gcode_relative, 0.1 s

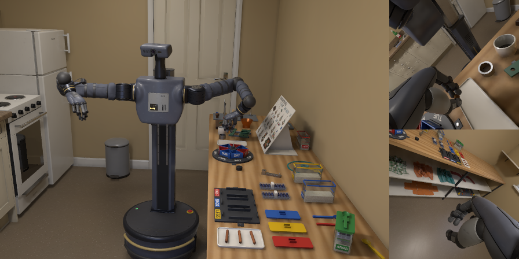R 478 -342 233, 2 6 -100, 62 78 6, 15, tips 15 32 124, 23 62 126, 7 62 125, -10 40 66, -22 39 59. L 120 434 91, -1 -3 -100, 24 97 -3, 4, tips 15 -37 125, 24 -56 125, 7 -58 126, -10 -41 58, -22 -41 53. Base. Camera 2255 335 744, -95 -5 -29, -6 100 3

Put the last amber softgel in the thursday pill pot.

T1 G91 G1 X0.0 Y0.0 Z0.0 A0.0 B0.0 C0.0 S15.5
T2 G91 G1 X25.6 Y11.4 Z0.8 A0.0 B0.0 C0.0 S0.0
